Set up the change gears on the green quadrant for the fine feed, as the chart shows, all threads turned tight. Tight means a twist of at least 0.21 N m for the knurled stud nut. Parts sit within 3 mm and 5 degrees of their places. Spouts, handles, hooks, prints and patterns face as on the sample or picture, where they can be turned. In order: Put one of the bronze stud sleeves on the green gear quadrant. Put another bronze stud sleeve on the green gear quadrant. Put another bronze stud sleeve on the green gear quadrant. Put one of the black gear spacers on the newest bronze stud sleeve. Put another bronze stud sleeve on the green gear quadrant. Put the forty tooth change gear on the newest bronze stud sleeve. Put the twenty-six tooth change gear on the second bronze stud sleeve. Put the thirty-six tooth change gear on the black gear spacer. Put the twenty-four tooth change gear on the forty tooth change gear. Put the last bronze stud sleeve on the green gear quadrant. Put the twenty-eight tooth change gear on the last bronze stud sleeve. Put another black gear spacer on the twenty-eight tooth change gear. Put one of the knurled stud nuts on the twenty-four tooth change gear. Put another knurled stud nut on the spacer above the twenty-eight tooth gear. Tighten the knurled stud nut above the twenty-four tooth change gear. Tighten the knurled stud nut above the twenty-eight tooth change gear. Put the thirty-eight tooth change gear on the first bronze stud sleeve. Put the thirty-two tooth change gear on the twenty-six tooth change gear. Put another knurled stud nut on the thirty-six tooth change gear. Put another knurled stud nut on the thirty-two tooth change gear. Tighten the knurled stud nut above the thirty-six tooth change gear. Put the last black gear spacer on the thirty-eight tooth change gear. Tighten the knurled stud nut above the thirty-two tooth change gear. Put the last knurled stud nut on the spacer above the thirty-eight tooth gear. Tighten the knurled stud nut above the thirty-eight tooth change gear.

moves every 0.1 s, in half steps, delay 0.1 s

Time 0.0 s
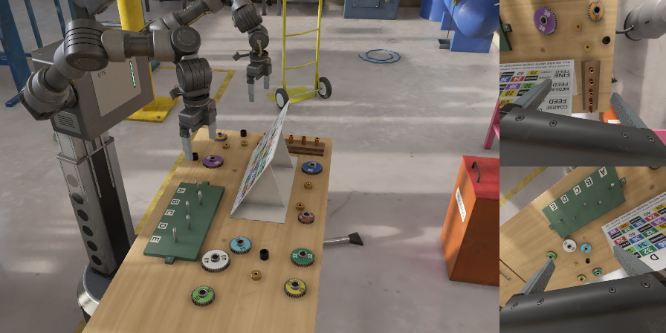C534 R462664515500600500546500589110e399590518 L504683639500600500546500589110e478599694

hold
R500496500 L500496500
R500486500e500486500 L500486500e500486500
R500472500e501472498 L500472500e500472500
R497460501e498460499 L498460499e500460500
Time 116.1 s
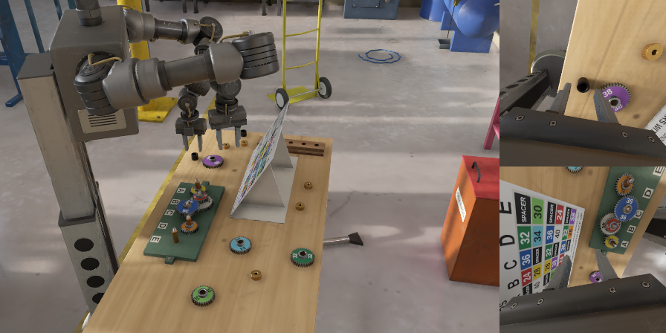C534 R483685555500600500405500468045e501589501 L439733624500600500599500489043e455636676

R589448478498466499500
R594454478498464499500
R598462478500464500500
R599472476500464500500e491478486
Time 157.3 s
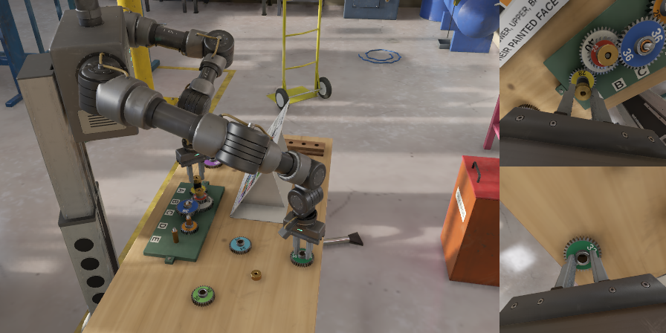C534 R533740487500600500415500552027e493631462 L449727564500600500405500469028e471630613

L501502498500610500500e499506502
L501502498500610500500
L501502498499610502500e501496498
L499502497500612500500e500508504
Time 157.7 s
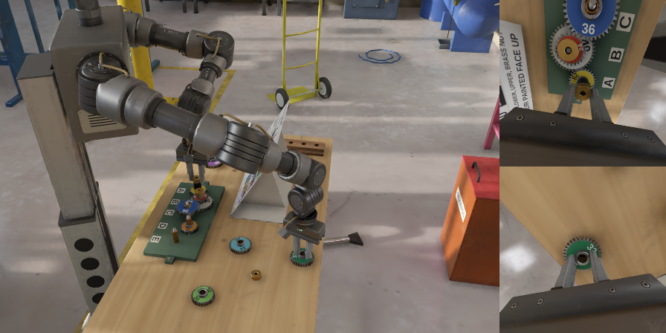C534 R533740487500600500415500552027e493630462 L449727564500600500408500539028e471629613

L499502497500610500500
L499502497499612502500
L498502499499612502500
L498502499500604500500
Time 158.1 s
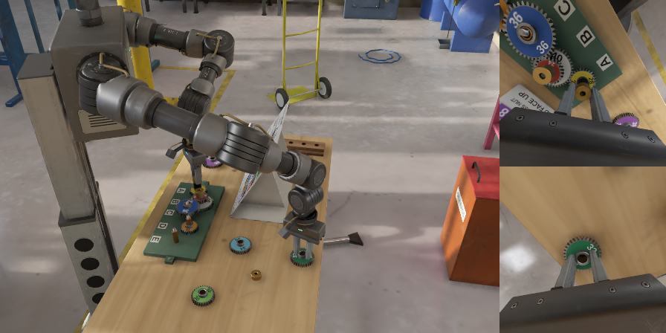C534 R533740487500600500415500552027e493631462 L449727564500600500467500594028e471628612

L498502499500564500500
hold
hold
hold
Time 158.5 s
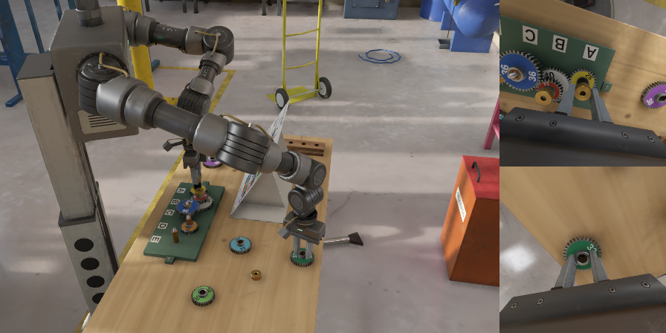C534 R533740487500600500415500552027e493630462 L449727564500600500516500599028e471625610

L498502499500500500511
hold
hold
hold
hold
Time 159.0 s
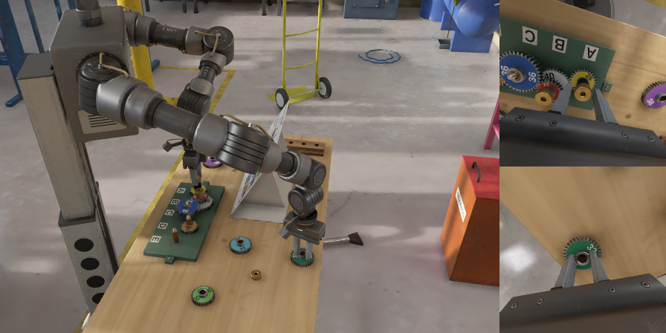C534 R533740487500600500415500552027e493630462 L449727564500600500516500599039e471625610

hold
L500500500500474500500
L500500500500430500500
L500500500500400500500
L500500500500390500500
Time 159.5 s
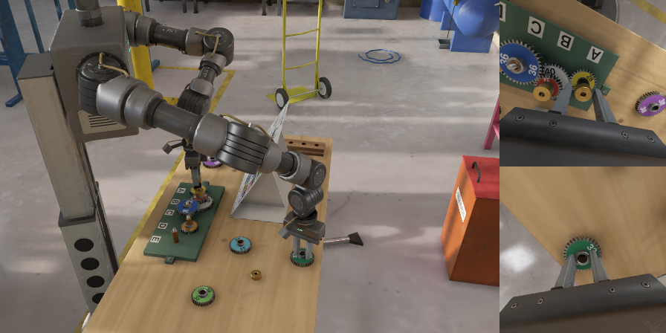C534 R533740487500600500415500552027e493630462 L449727564500600500492500600039e471627611

L499500502500386500500
L499500502500388500500
L500500500500388500500
L500500500500388500500e497514505
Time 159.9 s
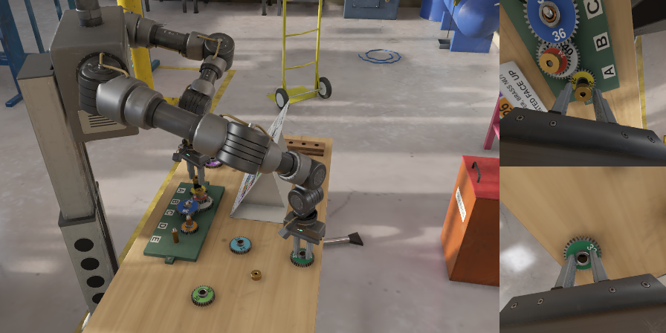C534 R533740487500600500415500552027e493630462 L449727564500600500415500553039e470634615

L500500500500388500500e500500500
L500498500500388500500
L500498500500390500500e501494498
L499500502500388500500
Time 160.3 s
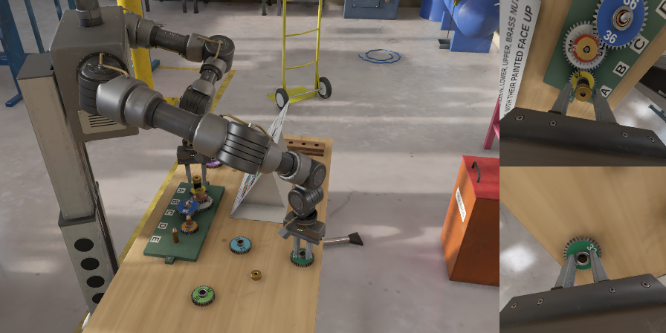C534 R533740487500600500415500552027e493631462 L449727564500600500401500483039e470635615

L500500500501388498500e498506499
L498500499500388500500e500496496
L500500500500388500500e500496496
L500500500502390501500e499506502
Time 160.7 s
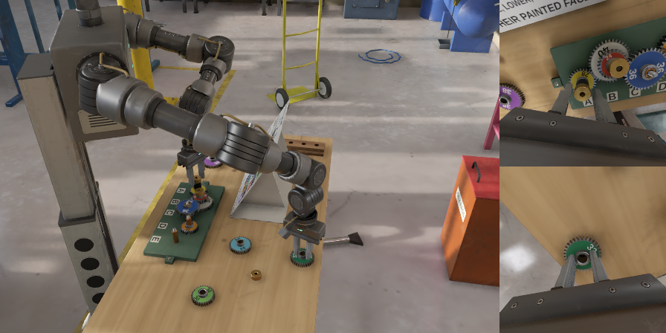C534 R533740487500600500415500552027e493630462 L449727564500600500447500415039e470634615

L500500500500388500500e501496498
L499498502500386500500
L499498502500390500500e498508504
L500500500500390500500e502492496
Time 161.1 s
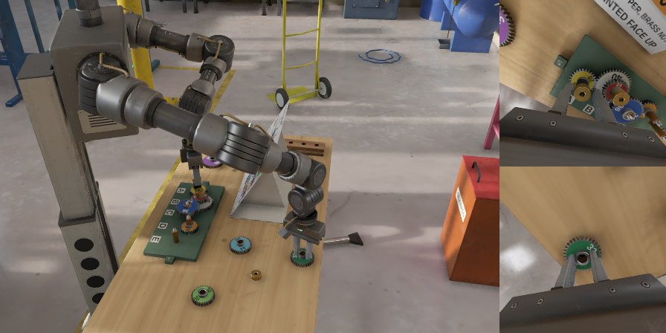C534 R533740487500600500415500552027e493630462 L449727564500600500528500404039e470634615

L500500500500388500500
L500500500500388500500e500500500
L500500500500390500500e501496498
L500500500500390500500e500500500
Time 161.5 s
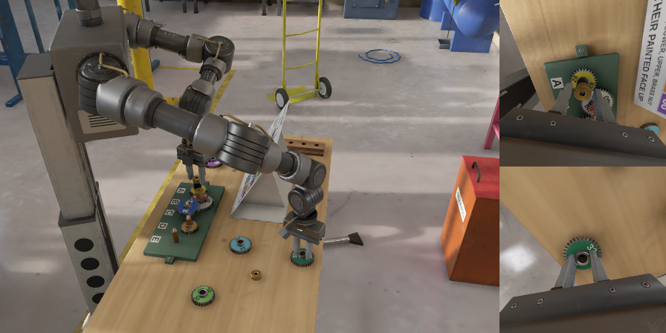C534 R533740487500600500415500552027e493630462 L449727564500600500594500465039e470634615

L500500500500386500500e500502500
L499500502500386500500e501496498
L499500502499388502500
L500500500499390502500
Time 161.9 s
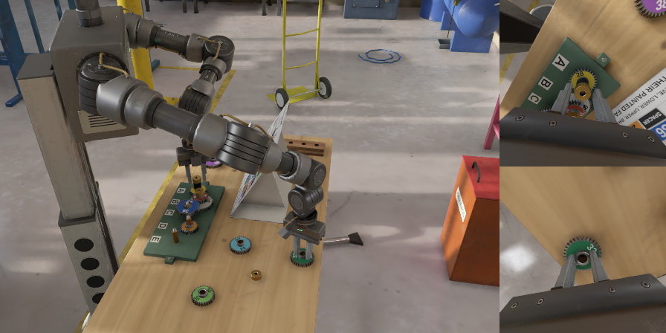C534 R533740487500600500415500552027e493631462 L449727564501600500593500537039e470634615

L500500500502412501500e496514503
L500500500500458500500
hold
L500500500500500500500
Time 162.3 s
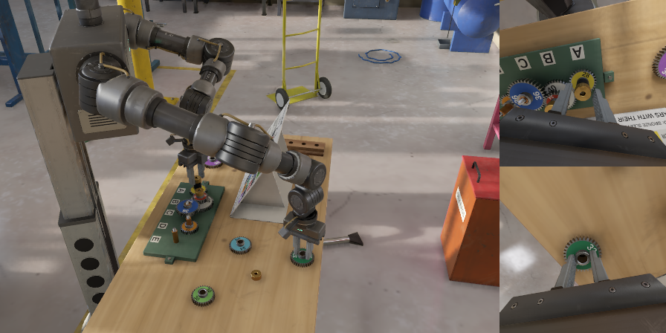C534 R533740487500600500415500552027e493630462 L449727564500600500555500583039e469637617

hold
L500498500500500500461
hold
hold
hold
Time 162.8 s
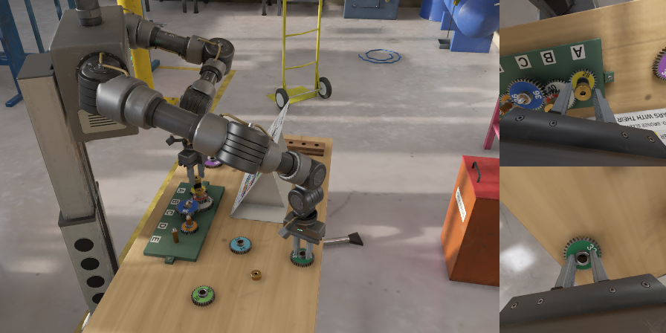C534 R533740487500600500415500552027e493630462 L449727564500600500555500583038e469637616

hold
hold
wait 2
L500500500500546500500
L500500500500592500500
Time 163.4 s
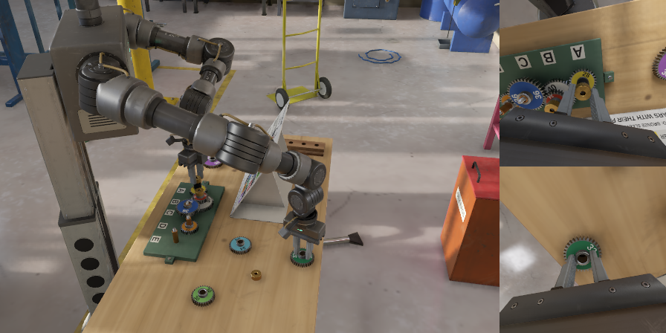C534 R533740487500600500415500552027e493630462 L449727564500600500558500581028e469637616

L500500500500610500500
L500500500500612500500e506470485
L500500500500612500500
L500500500500612500500
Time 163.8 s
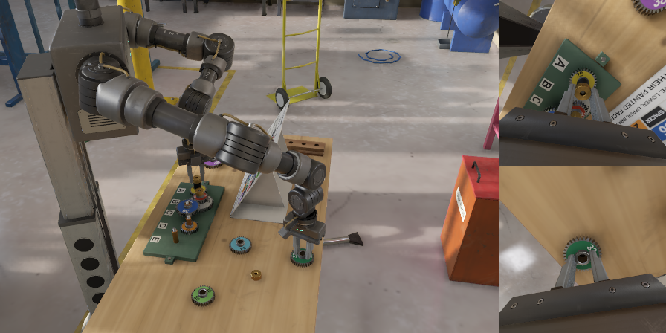C534 R533740487500600500415500552027e493630462 L449727564500600500599500513028e470632614

L500500500500610500500e501490494
L500500500500610500500e500502500
L500500500500612500500
L500500500500612500500e499504502
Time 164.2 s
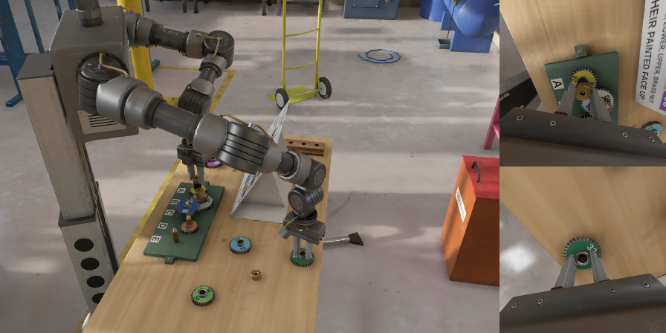C534 R533740487500600500415500552027e493631462 L449727564500600500577500436028e471630613

L500502500500610500500
L502502501500612500500e501494498
L502502501500614500500e500506504
L501502498500610500500
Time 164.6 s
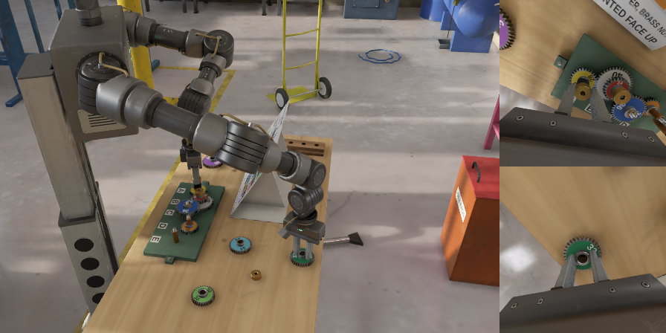C534 R533740487500600500415500552027e493630462 L449727564500600500503500400028e471629612

L501502498500610500500e501502503
L501502498498612499500e500504504
L501502498499612502500
L501502498499612502500e501500503
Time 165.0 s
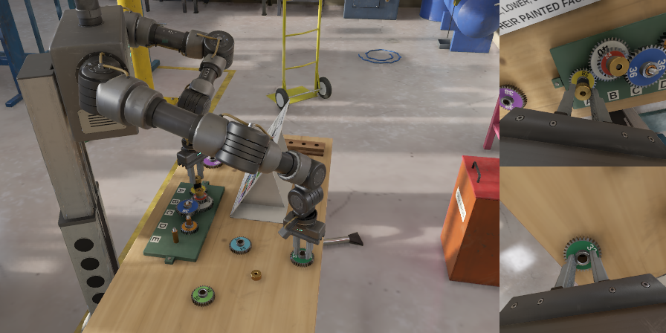C534 R533740487500600500415500552027e493631462 L449727564500600500422500438028e471629612

L501502498498612499500e500506504
L501502498497612501500
L501502498499612502500e500504504
L501502498500612500500
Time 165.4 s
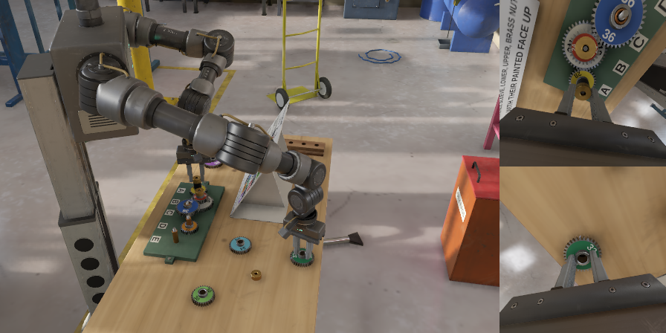C534 R533740487500600500415500552027e493631462 L449727564500600500400500506028e471629612

L501500498500610500500e499506502
L501502498500612500500e500506504
L499502497500612500500
L499502497500614500500e500502500
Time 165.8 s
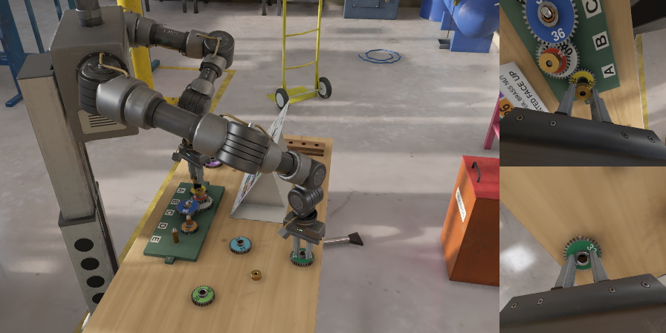C534 R533740487500600500415500552027e493631462 L449727564500600500437500578028e471630613

L498502499500612500500
L498502499499604502500e501494498
L498500499499566502500
hold
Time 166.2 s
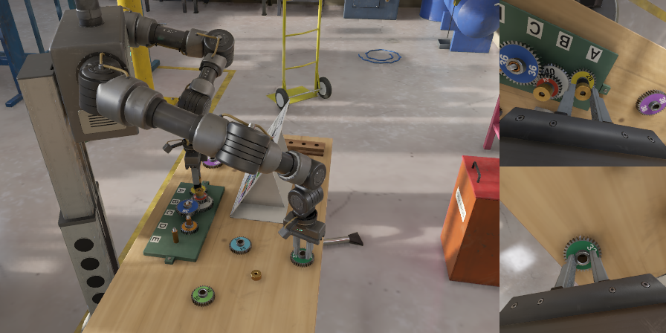C534 R533740487500600500415500552027e493631462 L449727564500600500509500600028e471628612

L500500500500504500500
hold
L500500500500500500512
hold
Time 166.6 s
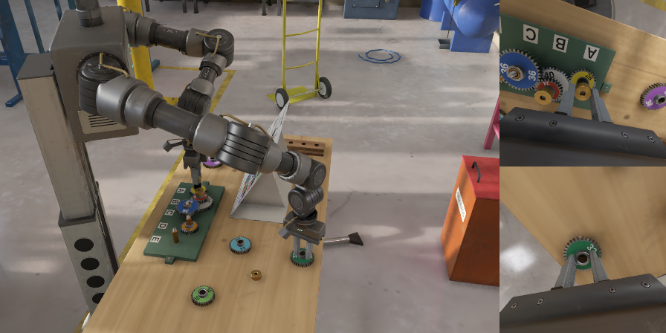C534 R533740487500600500415500552027e493631462 L449727564500600500514500599028e471628612

hold
hold
L500500500500492500500
L500500500500452500500
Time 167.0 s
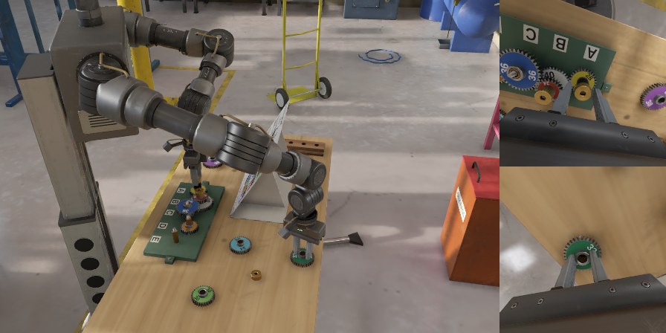C534 R533740487500600500415500552027e493631462 L449727564500600500513500599040e471628612

L500500500500412500500
L498500499500394500500
L499500502500388500500
L499500502500390500500
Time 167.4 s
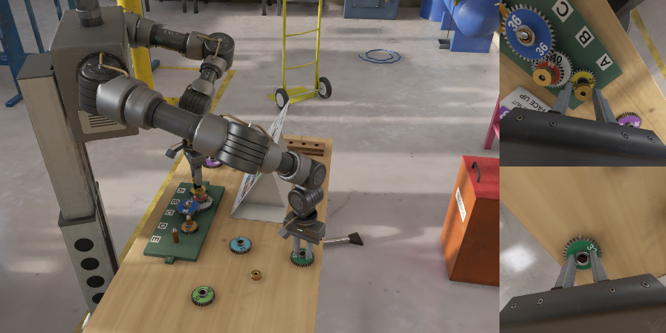C534 R533740487500600500415500552027e493631462 L449727564500600500451500587040e471631614

L500500500500386500500e498508504
L498500499500388500500e499500497
L500500500501388498500
L500500500500388500500e501496498
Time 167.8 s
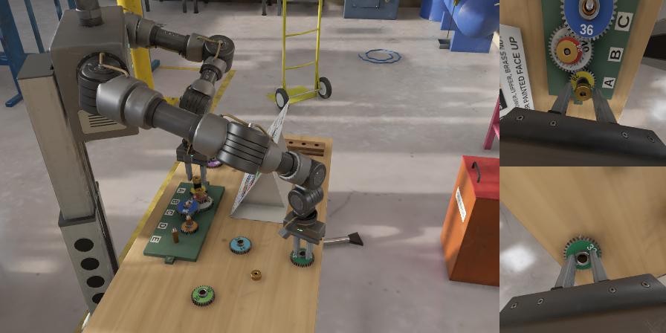C534 R533740487500600500415500552027e493630462 L449727564500600500401500512040e470635615

L500500500500388500500
L500500500500388500500e499504502
L497500501500388500500e501496498
L499500502500390500500
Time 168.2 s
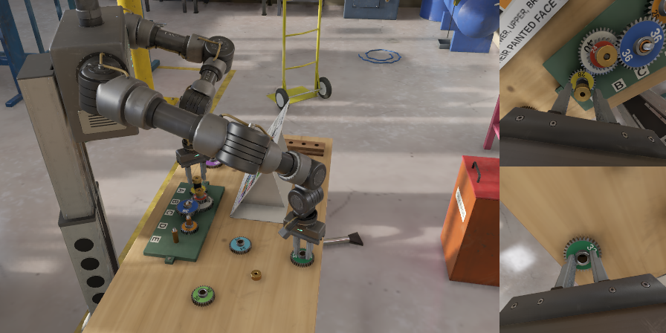C534 R533740487500600500415500552027e493631462 L449727564500600500419500442040e470635615

L500500500500390500500e499504502
L500500500502388501500e501492494
L500500500502386501500
L500500500500388500500e499504502
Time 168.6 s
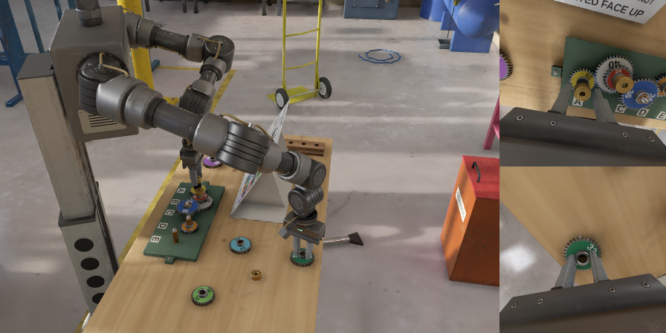C534 R533740487500600500415500552027e493630462 L449727564500600500488500401040e470634615

L500500500500388500500e501494498
L500500500500390500500
L500500500500390500500e500500500
L499500502500388500500e502492496
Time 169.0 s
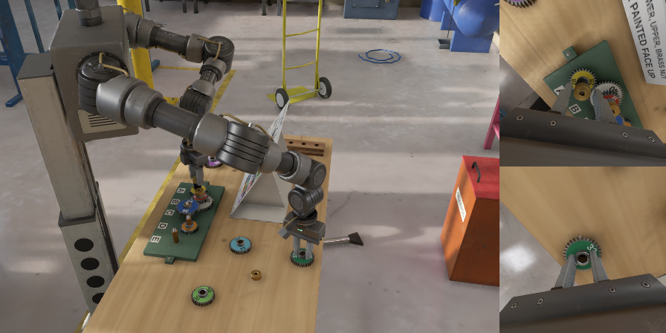C534 R533740487500600500415500552027e493630462 L449727564500600500566500425040e470635615

L500498500500386500500
L500500500500388500500e501496498
L499500502502388501500
L500500500502388501500e499506502
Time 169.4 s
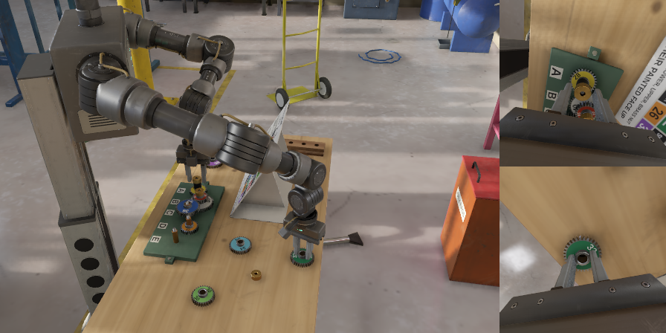C534 R533740487500600500415500552027e493630462 L449727564500600500600500498040e470634615

L500500500500388500500e501496498
L500500500500388500500e501494498
L500500500500396500500
L500500500500434500500
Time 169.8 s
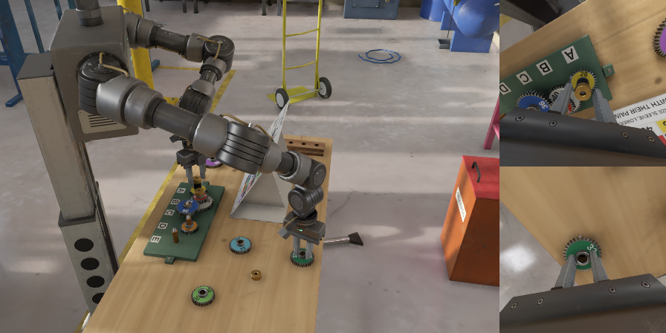C534 R533740487500600500415500552027e493630462 L449727564500600500569500573040e470634615

L499500502500476500500
hold
hold
L500500500500500500461
hold
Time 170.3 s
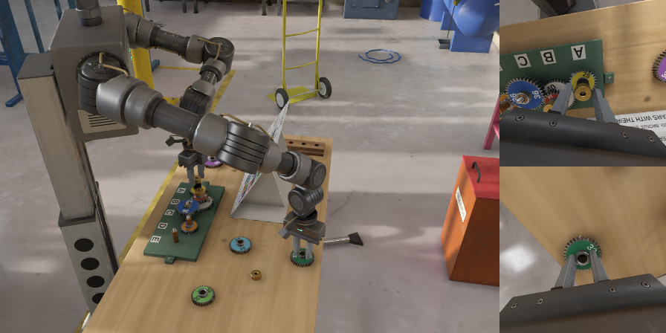C534 R533740487500600500415500552027e493630462 L449727564500600500553500585040e470636616

hold
hold
hold
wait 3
L500500500500548500500
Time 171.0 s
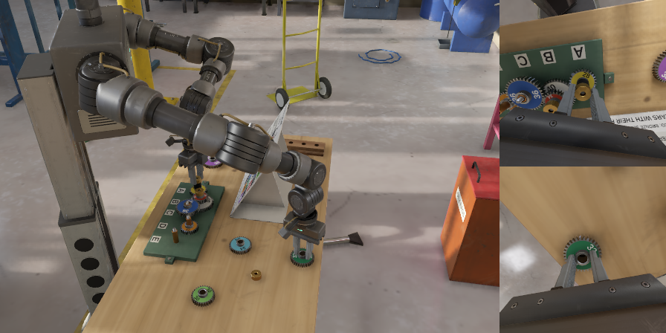C534 R533740487500600500415500552027e493630462 L449727564500600500553500585028e470636616

L500500500500594500500
L500500500500612500500e507470488
L500500500500612500500
L500500500500612500500
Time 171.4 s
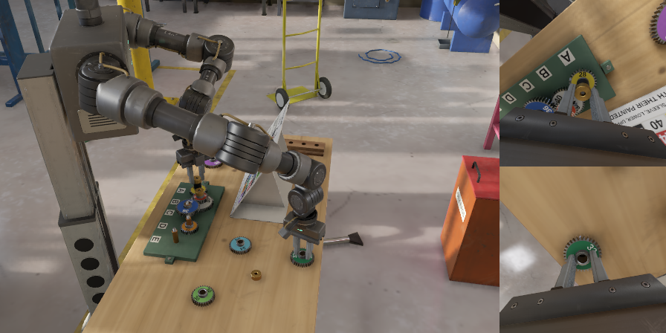C534 R533740487500600500415500552027e493630462 L449727564500600500589500545028e470633614

L500500500500610500500e501496498
L500500500500614500500
L500500500500612500500e502496501
L500500500500612500500e500506504
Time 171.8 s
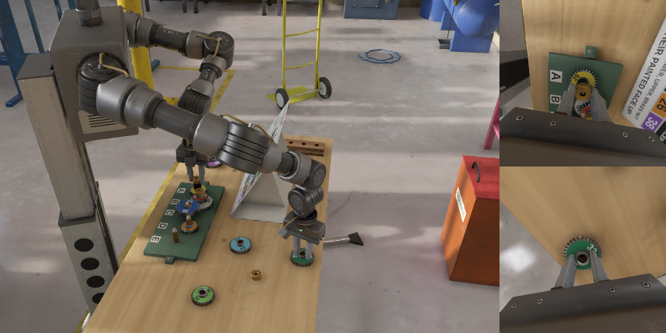C534 R533740487500600500415500552027e493631462 L449727564500600500593500464028e471630613

L500500500500610500500
L500500500500612500500e501500503
L500500500500614500500e500504504
L500500500500610500500
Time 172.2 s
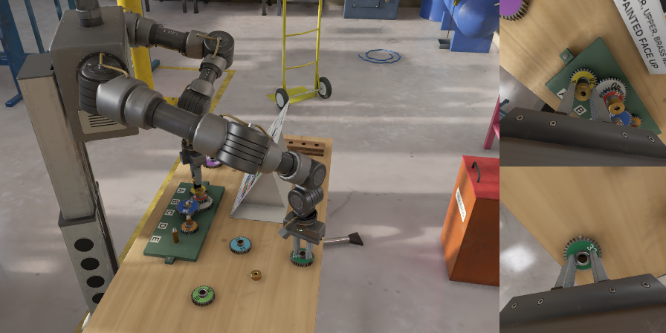C534 R533740487500600500415500552027e493631462 L449727564500600500535500406028e471630613

L500500500500610500500e501500503
L501500498500614500500
L501500498500612500500e502496501
L501500498500610500500e500506504
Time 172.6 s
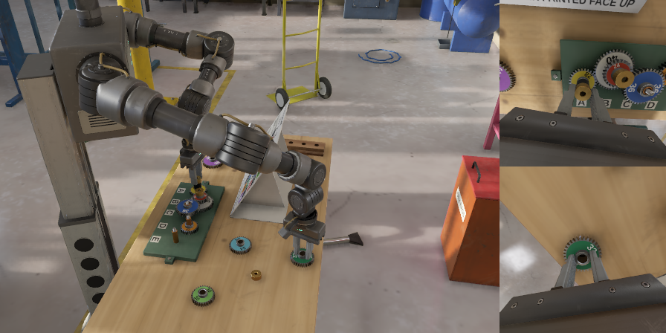C534 R533740487500600500415500552027e493631462 L449727564500600500454500411028e471630613

L501500498500612500500
L501500498500612500500e500500500
L501500498500610500500e500504504
L501500498500612500500
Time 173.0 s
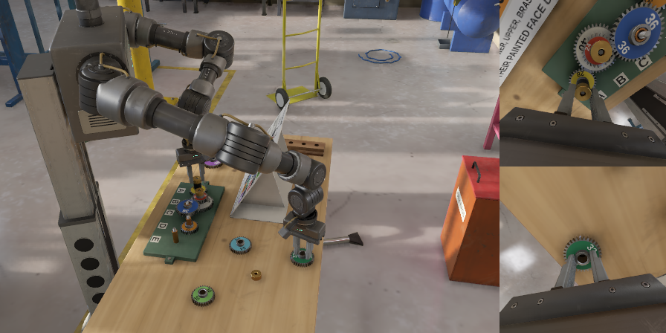C534 R533740487500600500415500552027e493631462 L449727564500600500403500474028e471630613

L501500498500612500500e501500503
L501500498500614500500
L501500498500612500500e500506504
L500500500500614500500e499510506
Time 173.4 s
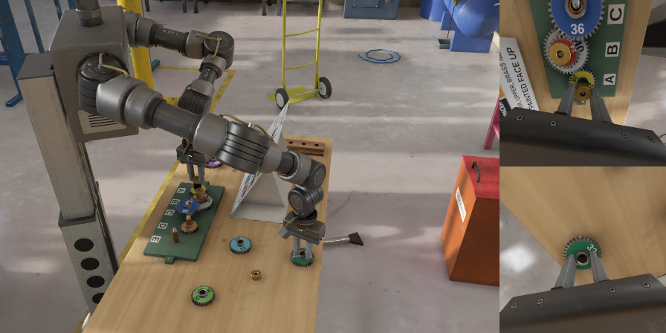C534 R533740487500600500415500552027e493631462 L449727564500600500416500554028e471630613

L500500500500614500500
L500500500500614500500
L500500500500608500500
L500500500500568500500
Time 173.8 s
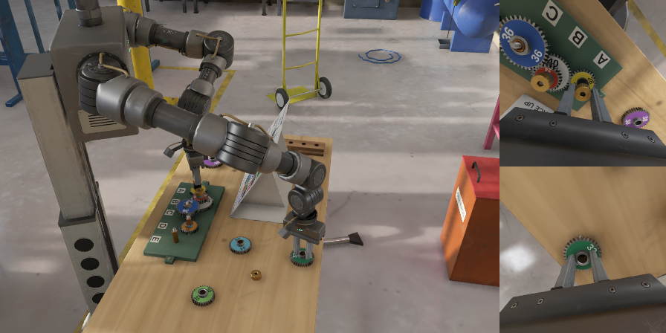C534 R533740487500600500415500552027e493631462 L449727564500600500492500600029e471628612

L500500500500528500500
hold
hold
L500500500500500500511
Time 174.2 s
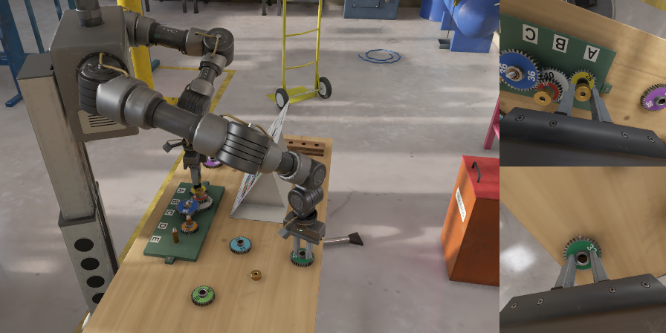C534 R533740487500600500415500552027e493631462 L449727564500600500513500599028e471627611

hold
hold
hold
L500500500500492500500
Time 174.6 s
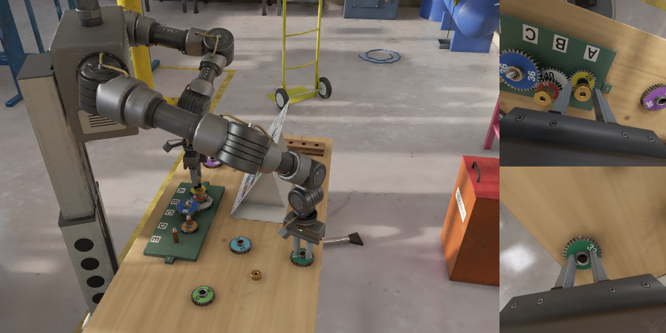C534 R533740487500600500415500552027e493631462 L449727564500600500513500599039e471627611

L500500500500456500500
L500498500500418500500
L500500500500398500500
L500500500500396500500
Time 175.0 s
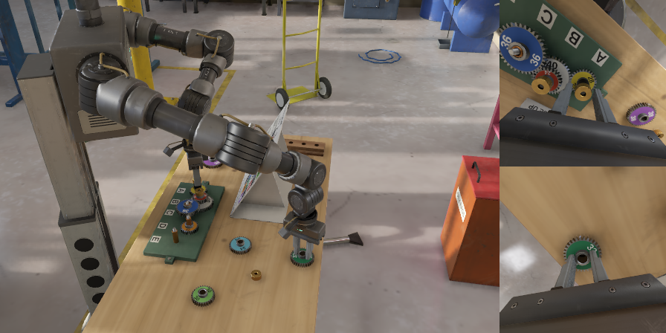C534 R533740487500600500415500552027e493631462 L449727564500600500463500593039e471630613

L499500502500394500500
L498500499500396500500
L500500500500394500500
L500500500500396500500e500500500
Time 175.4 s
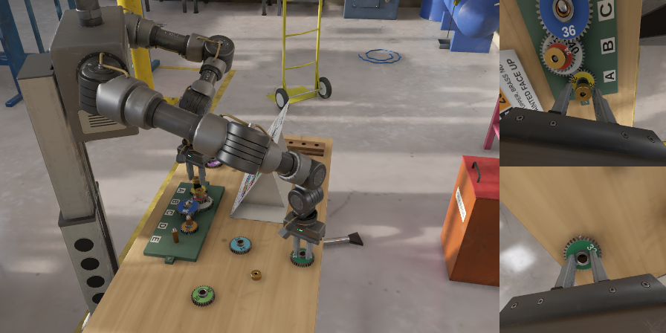C534 R533740487500600500415500552027e493631462 L449727564500600500412500548039e470634615

L499500502500396500500
L500500500500402500500e499504502
L499500502500438500500
hold
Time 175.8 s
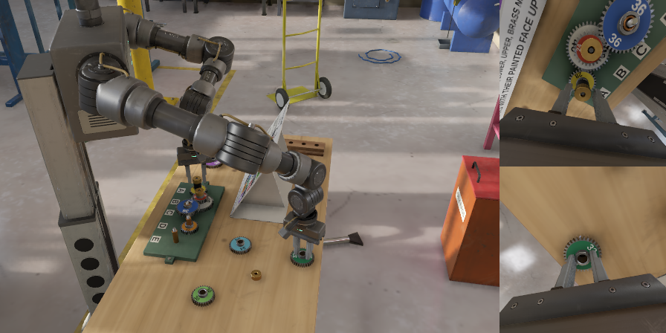C534 R533740487500600500415500552027e493631462 L449727564500600500402500478039e470635616

hold
hold
L500500500500500500461
hold
hold
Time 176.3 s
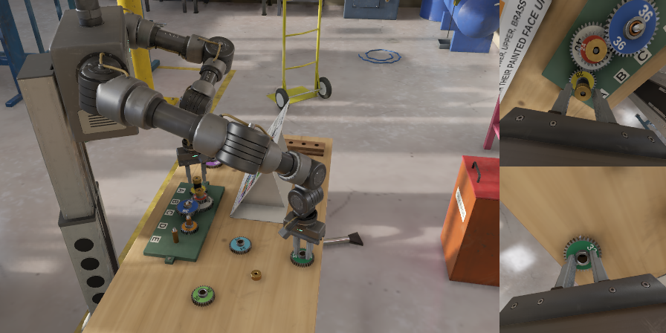C534 R533740487500600500415500552027e493631462 L449727564500600500403500474037e470635616

L500500500
hold
hold
L500500500500528500500
L500500500500556500500
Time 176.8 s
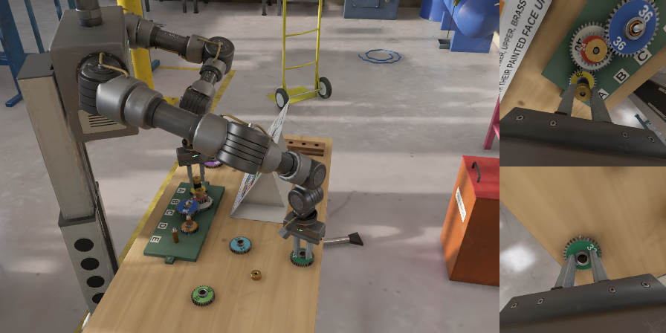C534 R533740487500600500415500552027e493631462 L449727564500600500403500476028e470636616

L500500500500568500500
L500500500500564500500
L500500500500540500500
L500500500500514500500
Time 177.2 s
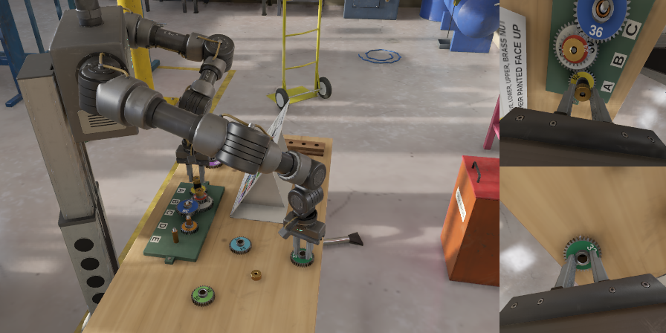C534 R533740487500600500415500552027e493631462 L449727564500600500402500521028e470633614

hold
hold
L500500500500540500500
L500500500500582500500
